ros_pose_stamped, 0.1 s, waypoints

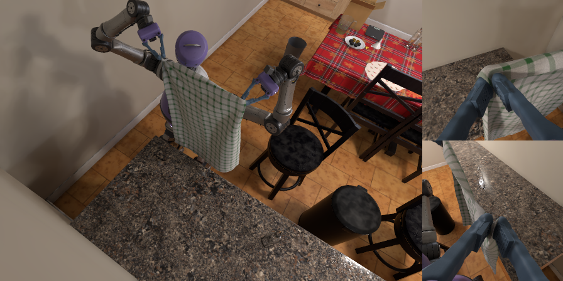R 297 30 559, 38 82 -44, 79 -53 -31, 2. L 294 424 562, 82 -38 -43, -31 -92 24, 2. Camera 927 593 1249, -50 -21 -84, -54 84 11
right_pose: {position: {x: 0.2968, y: 0.0296, z: 0.5591}, orientation: {x: -0.783, y: -0.323, z: -0.391, w: 0.360}}
right_gripper: {position: 0.0019}
left_pose: {position: {x: 0.2944, y: 0.4245, z: 0.5615}, orientation: {x: 0.843, y: -0.073, z: 0.500, w: 0.183}}
left_gripper: {position: 0.0019}

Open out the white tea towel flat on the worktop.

right_pose: {position: {x: 0.2971, y: 0.0293, z: 0.5595}, orientation: {x: -0.780, y: -0.324, z: -0.394, w: 0.361}}
right_gripper: {position: 0.0000}
left_pose: {position: {x: 0.2950, y: 0.4247, z: 0.5613}, orientation: {x: 0.844, y: -0.072, z: 0.500, w: 0.183}}
left_gripper: {position: 0.0000}
